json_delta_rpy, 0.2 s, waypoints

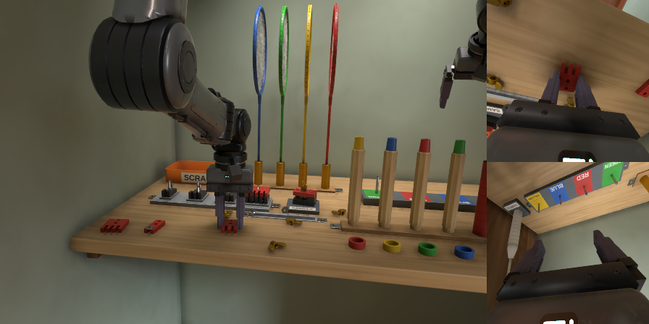R 460 -256 268, 57 -8 -82, 16 99 2, 94. L 287 246 13, 0 0 -100, -13 99 0, 32. Base. Camera -450 80 318, 96 18 -22, 19 -98 1

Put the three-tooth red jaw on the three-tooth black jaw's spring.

{"left": {"position": {"x": 1.7, "y": 1.8, "z": 8.7}, "rotation": {"roll": 0.0, "pitch": 0.0, "yaw": -0.2}, "grip": 0.01}, "base": {"forward": 0.1, "left": 0.0, "turn_left": 0.0}}
